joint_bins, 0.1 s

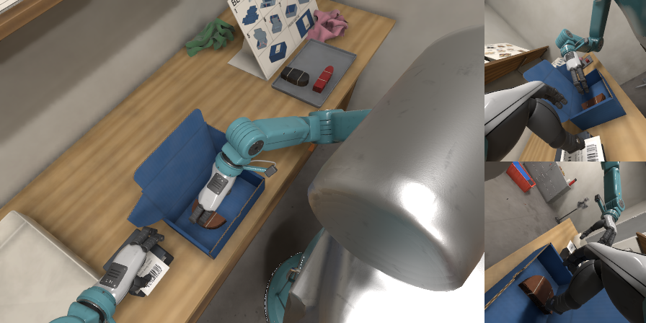R joints 46 15 -50 117 51 -77 -25, 401 53 960, 27 13 -95, -4 99 13, 72, tips 15 3 125, 21 90 126, 4 90 126. L joints 135 74 -146 118 -29 30 104, 416 225 1007, 12 -33 -94, -31 88 -35, 73, tips 15 -3 124, 21 -91 125, 4 -91 125. Torso joints 315. Base. Camera 145 181 1628, 34 -36 -87, -81 -58 -8

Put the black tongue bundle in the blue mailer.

123 142 135 142 135 127 128 192 128 128 128 128 128 128 128 128 128 128 128 128 128 128 128 128 193 128 128 128 128 128 128 128 128 128 128 128 128 128
